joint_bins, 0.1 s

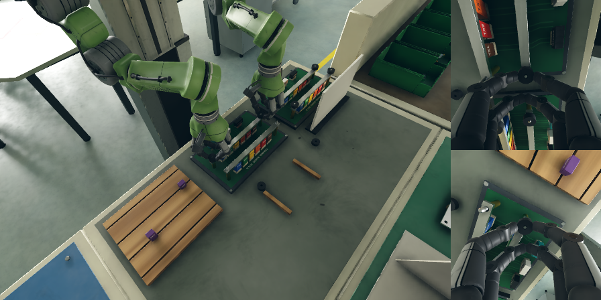R joints -11 -43 59 91 129 136 -68, 343 -148 931, 0 0 -100, -88 -47 0, 17, tips 18 -18 146, 18 16 146, -18 6 143, -18 -6 143. L joints -24 -43 73 73 46 -128 64, 357 72 931, 0 0 -100, -99 11 0, 17, tips 18 16 146, 18 -17 146, -18 -7 142, -18 5 142. Torso joints 820. Base. Camera 661 -378 1492, -43 37 -82, 73 68 -7

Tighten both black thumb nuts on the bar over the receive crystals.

128 135 121 131 125 133 168 6 128 128 128 128 128 128 128 128 128 128 128 128 127 134 122 129 130 125 87 6 128 128 128 128 128 128 128 128 128 128 128 128 128 128 128 128
